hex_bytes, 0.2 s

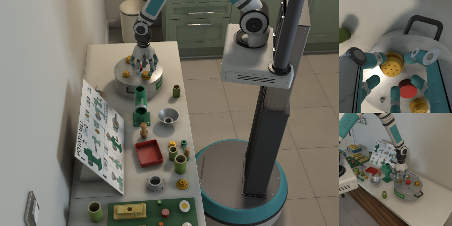R -114 1235 1523, 0 100 0, -68 0 73, 57, tips 0 -37 147, 35 -11 147, 21 29 147, -22 29 147, -35 -11 147. Base. Camera 1380, 0 71 71, 100 -1 0

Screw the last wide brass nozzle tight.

8187E08078047FE2FEA3F800800800800800800800800800800800800800800800800800800
